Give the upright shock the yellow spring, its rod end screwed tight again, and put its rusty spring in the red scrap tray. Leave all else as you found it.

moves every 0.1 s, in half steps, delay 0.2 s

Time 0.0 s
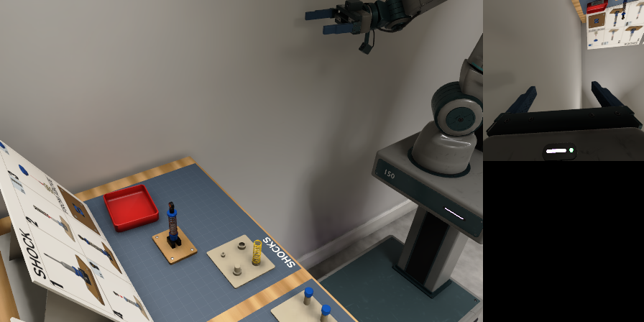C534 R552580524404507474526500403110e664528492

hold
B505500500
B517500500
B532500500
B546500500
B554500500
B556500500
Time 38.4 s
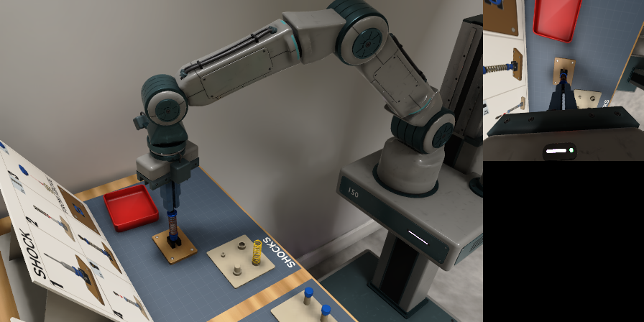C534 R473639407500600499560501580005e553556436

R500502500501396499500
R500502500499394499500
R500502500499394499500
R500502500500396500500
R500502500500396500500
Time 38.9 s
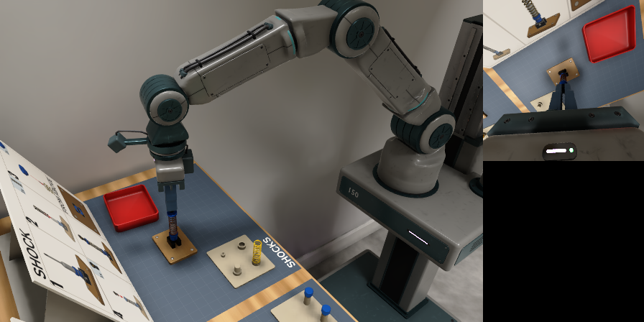C534 R473639407500600499466501594005e550556442

R500502500500396500500
R500504500500396500500e486506528
R500504500500394500500
R500504500500394500500
R500504500500396500500
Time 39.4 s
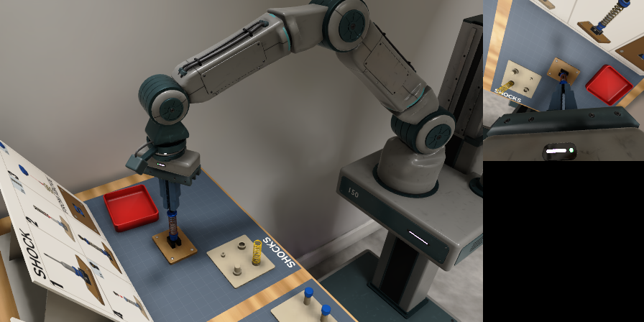C534 R474639407500600499403501525005e547557449

R500504500500396500500
R499504501500396500500
R499504501500396500500
R499504501500396500500
R499504501500394500500
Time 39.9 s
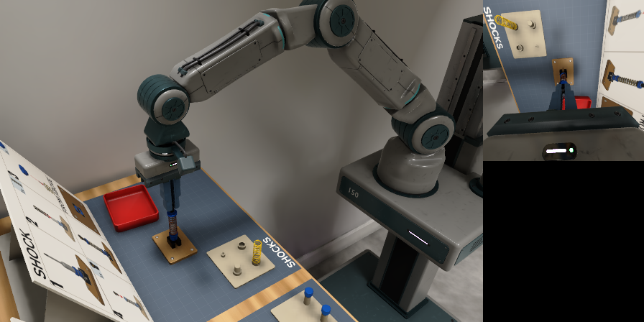C534 R474639407501600499426500433005e544558454

R499504501500394500500
R499504501500396500500
R499504501500404500516
R499504501500440500500
R499504501499478499500
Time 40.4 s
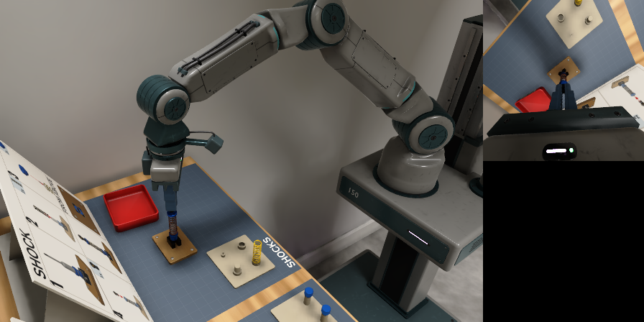C534 R474639407501600500515499401005e541561460

hold
hold
hold
R500500500500544500500
R500500500501586501500
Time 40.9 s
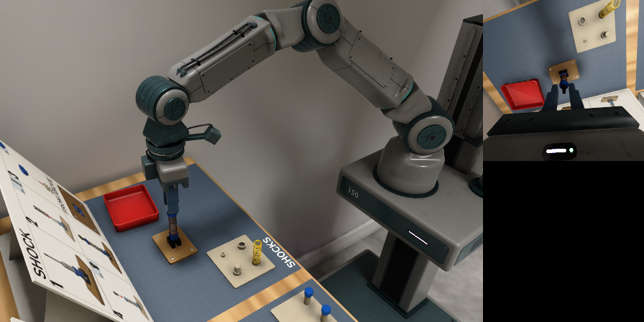C534 R473639407501600499541499409021e540562462

R501500499501604501500
R501498499500606500500
R500500500500604500500
R500500500500604500500
R500500500500604500500
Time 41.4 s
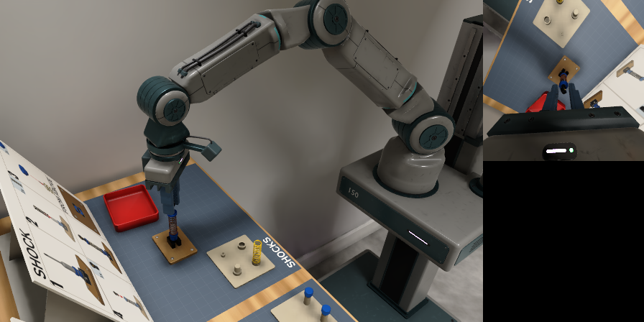C534 R474639407501600499471499404021e542560457

R500498500500606500500
R500498500500606500500
R500498500500604500500
R500500500500604500500
R500500500500604500500
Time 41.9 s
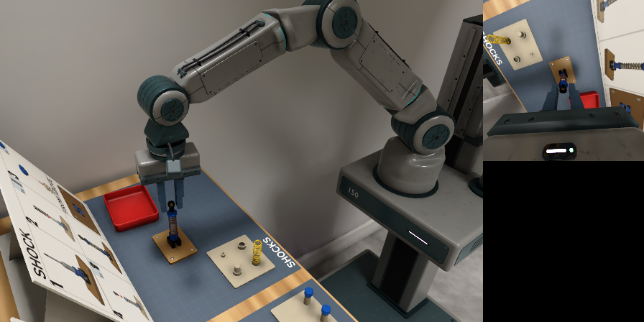C534 R473639407501600499404500471021e546557451

R501500499500604500500e507498484
R500500500500604500500
R500500503500606500500
R501500499500606500500
R501500499500604500500
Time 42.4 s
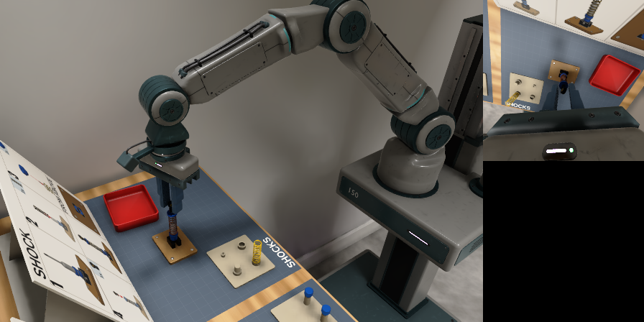C534 R473639407500600499422501563021e548557446

R500498500500604500500
R500498500500604500500
R500500500500604500500
R500500500500604500500
R500500500500604500500
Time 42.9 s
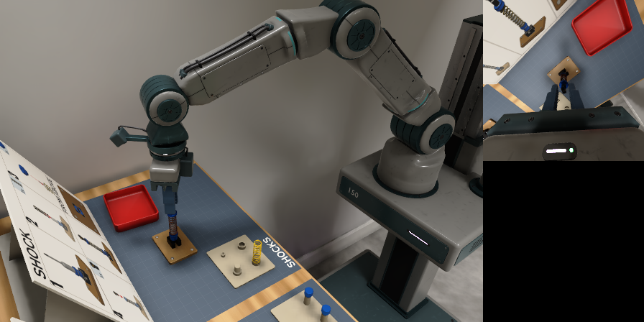C534 R473639407500600499509501600021e551556440

R500500500500606500500
R500500500500606500500
R500500500500604500500
R501500499500604500500
R500500500500604500500
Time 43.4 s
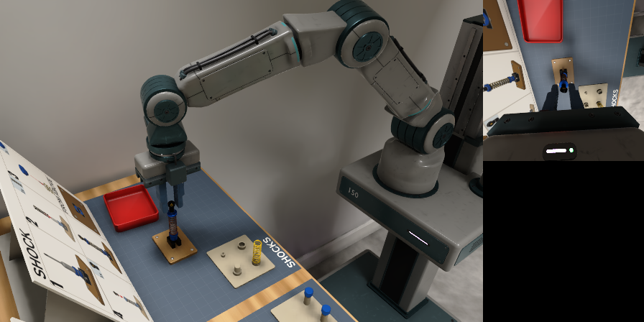C534 R473639407501600499588500547021e553557434

R500500500500604500500
R501500501500604500500
R501500501500604500500
R500500500501606501500
R500500500501598501500
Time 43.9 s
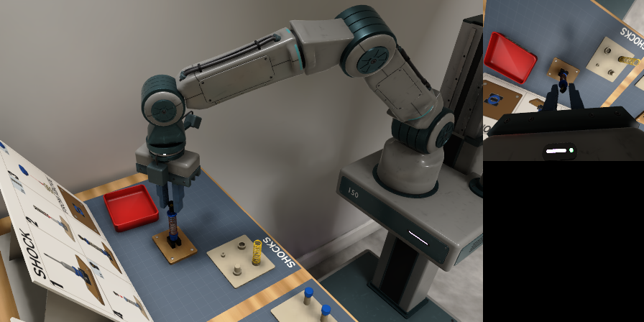C534 R473639407501600499589499454021e555559427

R501500499500560500500
R500500500500522500500
hold
R500500500500500500479
hold
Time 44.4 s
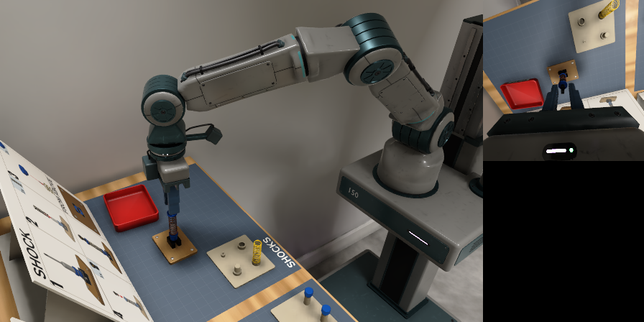C534 R473639407501600499540499409021e557561423

hold
hold
hold
hold
R501500499500454500500
R501500499500408500500
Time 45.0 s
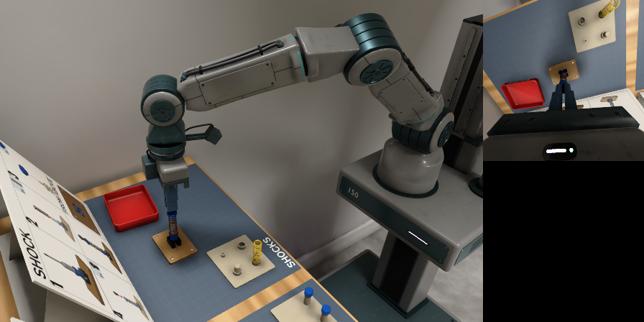C534 R473639407501600499540499408005e557561423

R501500499500388500500
R501500499499388499500
R500500500499388499500
R500500500500388500500
R500500500500388500500
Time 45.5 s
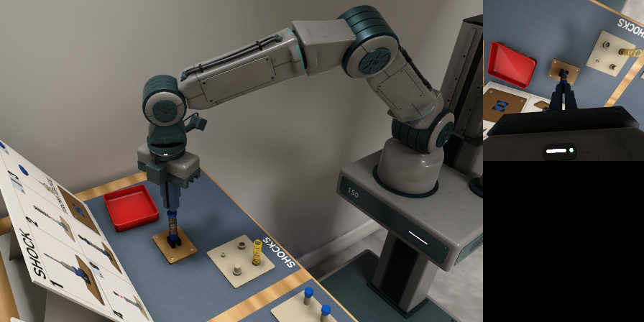C534 R473639407500600499592499460005e556559428

R500500500499390499500
R500500500500390500500
R500500500500390500500
R500498500500390500500
R500498500500388500500
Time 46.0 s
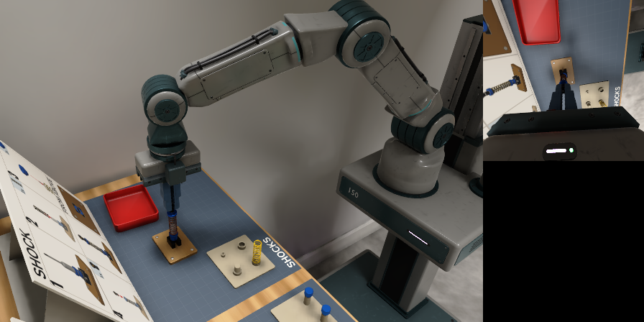C534 R473639407500600499581500559005e553557434

R500496500500388500500
R500496500501398499500
R500498500501436499500
R500500500500476500500
hold
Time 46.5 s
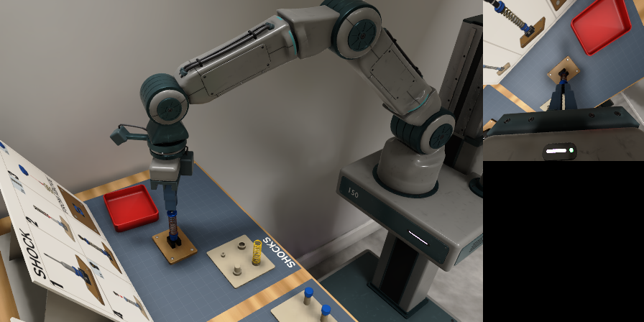C534 R473638407500600499492501600005e551556441

R500500500
R500498500
R504486499
R514474497
R541478490
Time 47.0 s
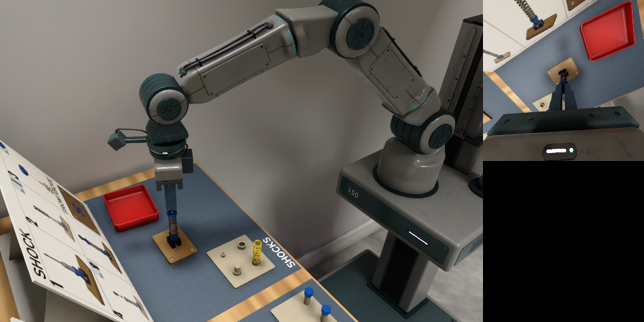C534 R474638407500600499481501598005e551556441

R569494482
R589508476
R593522474
R575540479
R551558486499500499500
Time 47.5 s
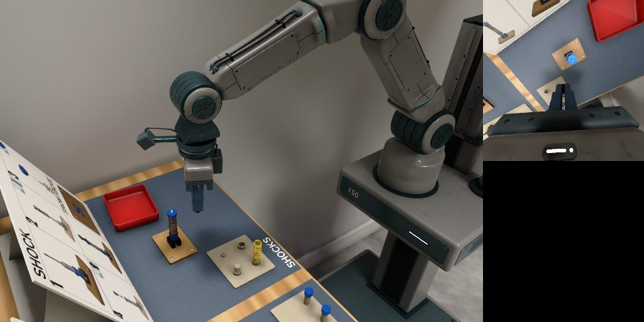C534 R490636403500600499482501598005e561548442

R528570491
R516572496
R507564499
R501550499
R500528500
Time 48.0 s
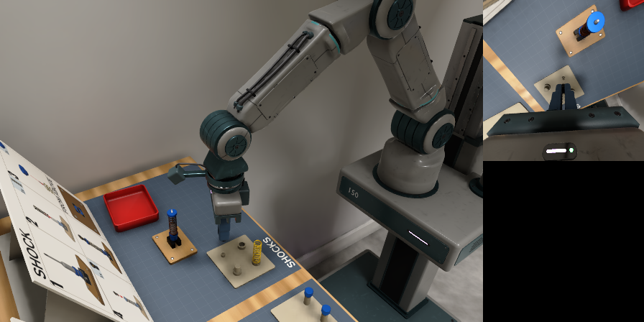C534 R500653400501600499482501598005e564546439

R500510500
hold
hold
hold
R499504501
R497508503
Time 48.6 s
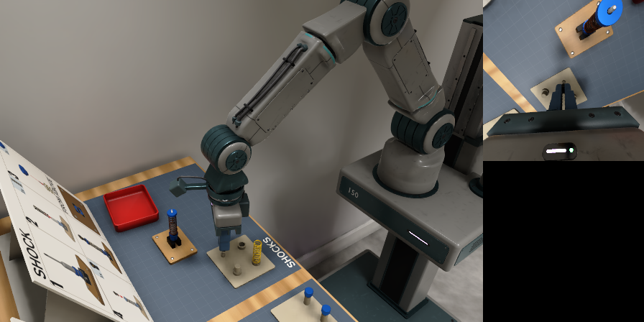C534 R500658400500600499482501598005e561549438

R499512501
R500510500
R500510500
R500510500
hold
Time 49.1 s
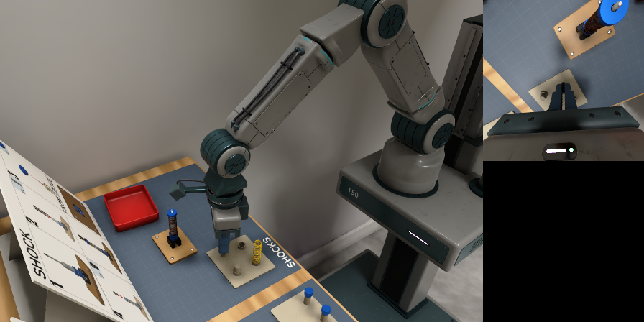C534 R500660400501600499482501598005e560550437

hold
R500502500500500500519
hold
hold
hold
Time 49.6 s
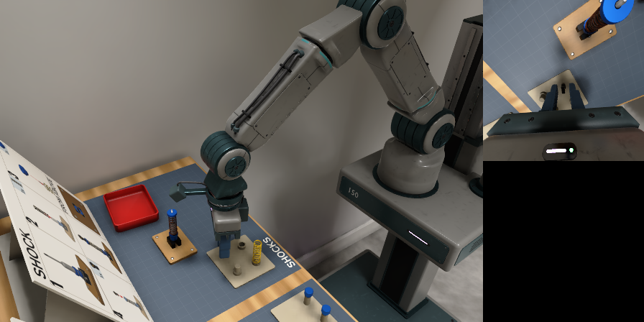C534 R500662400500600499482501598024e560550437

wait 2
R500472500
R499446501500500500505
R489436506497498508500
R477442511496494516500
R472454514493492524500
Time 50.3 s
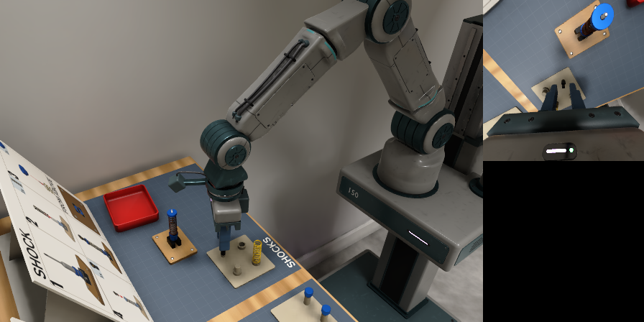C534 R500654401500600499482501598029e562548438

R466466514492490531500
R463472514490488533500
R462474516490488533505
R460476517489488534500
R462476516490488535503
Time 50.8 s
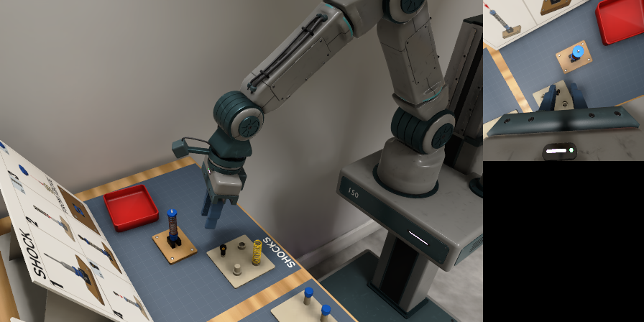C534 R491644404475596490472503596034e570541445

R462476516490490535500
R462482513490490533500
R460494509492490528500
R456510504493494521500
R460526494497496511500
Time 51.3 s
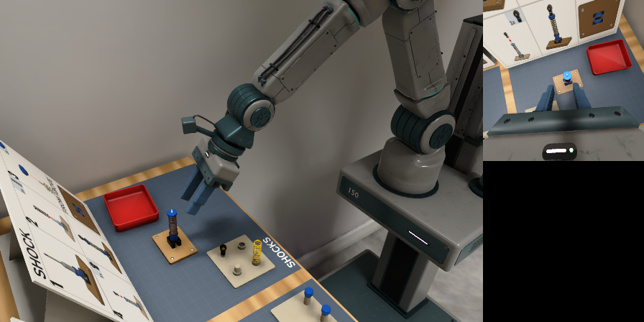C534 R480638408448583477462502592037e574537451

R467532490499498504504
R483522492
R494508497500500500497
R500498500
hold
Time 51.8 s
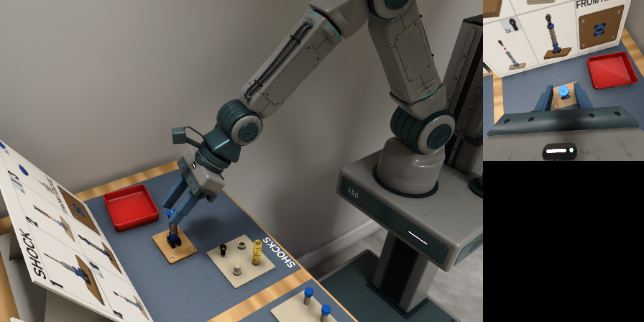C534 R472644407443578474459501591041e566541451

hold
hold
R503500500
R504498501500500500477
hold
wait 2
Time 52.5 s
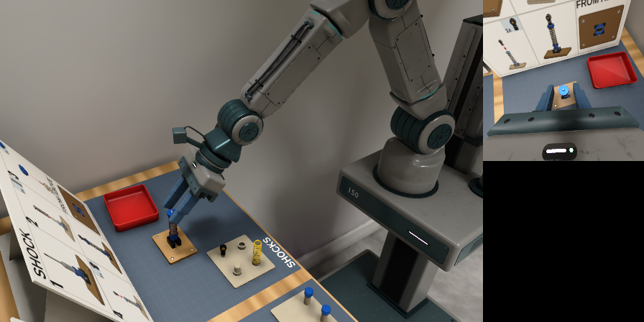C534 R473643407443578474459501591024e567541450

hold
hold
R500480500
R503462500
R516460501
R534472500500498500500
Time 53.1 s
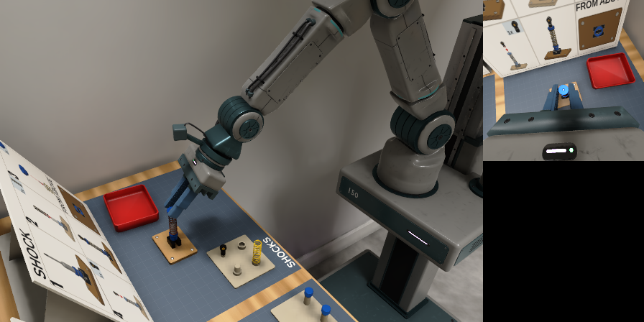C534 R473640407443578474459501591019e567540451

R562492500500494500500
R588512500500490500500
R600522499500490500500
R599528497499490499500
R591540497499490499500
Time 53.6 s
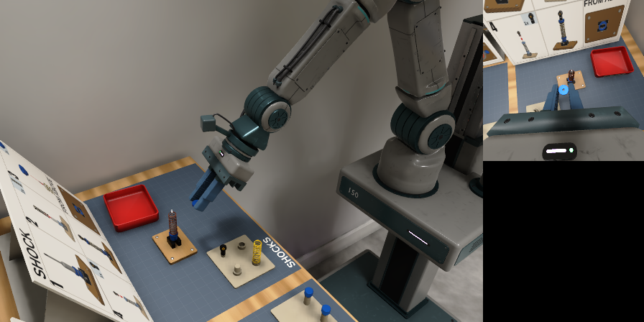C534 R488638407444578471455501589019e578535454

R575554499500492500500
R552566499501494499500
R531572497
R513566499
R504552499
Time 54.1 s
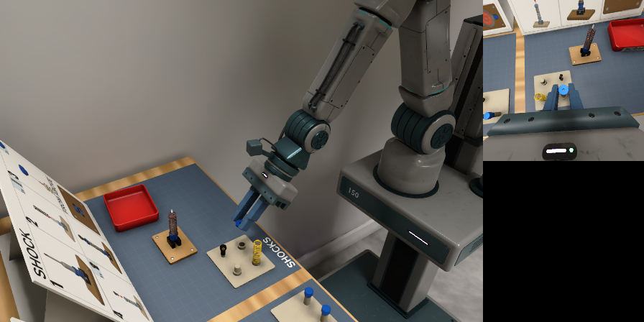C534 R508651407447578467449501586019e583533453

R501528501
hold
hold
hold
hold
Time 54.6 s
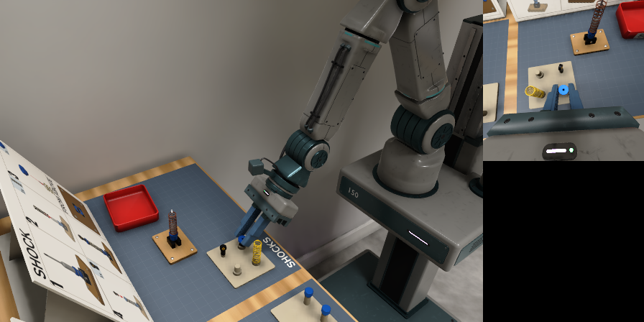C534 R509660407447578467449501586019e575537448

R499504499
R497508500
R497510500
R500508500
R500508500
R500508500
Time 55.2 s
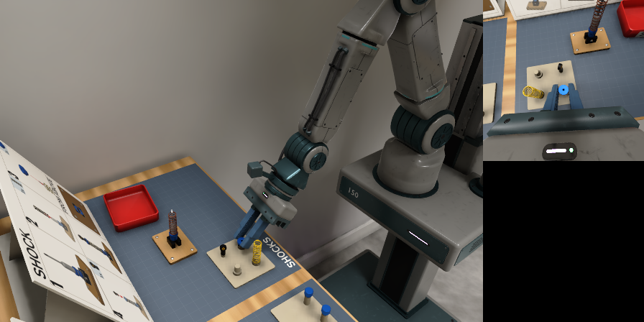C534 R509662407447578467449501586019e574538447

hold
R500502500
hold
hold
R500500500500500500515
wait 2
